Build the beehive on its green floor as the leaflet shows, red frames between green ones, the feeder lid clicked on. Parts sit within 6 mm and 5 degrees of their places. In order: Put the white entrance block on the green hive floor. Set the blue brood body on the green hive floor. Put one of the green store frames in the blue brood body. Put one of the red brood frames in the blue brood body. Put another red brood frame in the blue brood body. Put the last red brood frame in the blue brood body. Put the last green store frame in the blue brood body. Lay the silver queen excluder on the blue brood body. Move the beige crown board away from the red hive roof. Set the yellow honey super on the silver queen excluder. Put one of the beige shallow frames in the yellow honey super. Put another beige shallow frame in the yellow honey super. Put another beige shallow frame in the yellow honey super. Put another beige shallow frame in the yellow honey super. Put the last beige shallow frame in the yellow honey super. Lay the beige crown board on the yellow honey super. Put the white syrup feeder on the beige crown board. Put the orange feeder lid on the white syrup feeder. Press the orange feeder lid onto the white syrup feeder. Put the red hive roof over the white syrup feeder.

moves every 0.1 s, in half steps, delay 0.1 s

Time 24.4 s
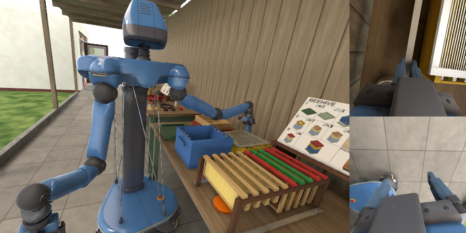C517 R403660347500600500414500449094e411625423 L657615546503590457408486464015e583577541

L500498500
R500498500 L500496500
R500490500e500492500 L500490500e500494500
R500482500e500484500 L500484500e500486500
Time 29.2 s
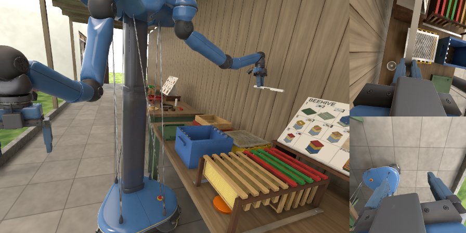C517 R403564347500600500414500449094e411530423 L657519547503590457408486464015e584482541

R500476500e501468504 L498478499e498472499
R500484500e499478502 L500484500e498480499
R499490502e500490500 L500490500e500492500
hold
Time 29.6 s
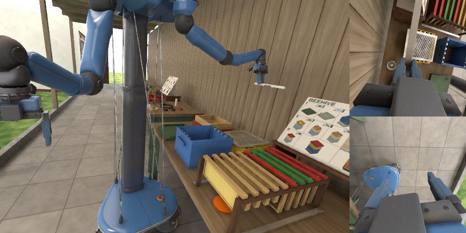C517 R403560347500600500414500449094e411525423 L657516546503590457408486464015e583478541

hold
hold
B500499503
B501498509
B501497518
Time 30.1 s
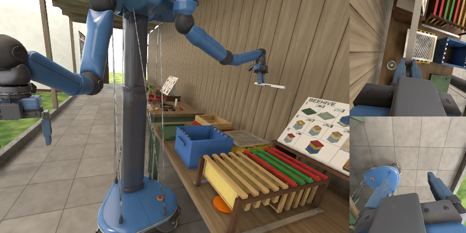C517 R403560347500600500414500448094e411525423 L657515547503590457408486464015e583477541

B502495526
B503493535
B503491542
B504490549
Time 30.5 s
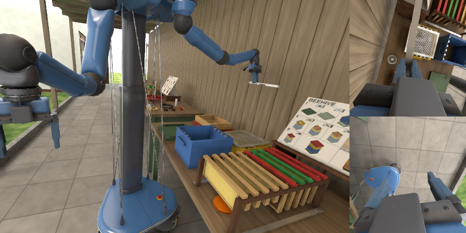C517 R416560341500600500420500441094e418525416 L650515564507590458412486455015e576477553

R498500499 B504489555
B505488561
B505487567
B506486571
